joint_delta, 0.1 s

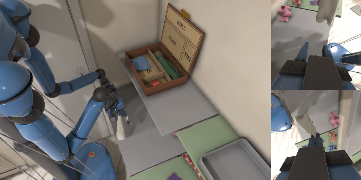R joints -25 -6 136 -10 -109 -69, 403 -102 347, 37 0 -93, 93 0 37, 6. L joints 15 -9 95 51 -89 -103, 400 121 178, 17 -76 -63, -99 -13 -11, 50. Torso joints 840. Base. Camera 303 -669 1196, 20 63 -75, 93 -36 -5

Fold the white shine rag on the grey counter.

R500500500500500500494 B500500500
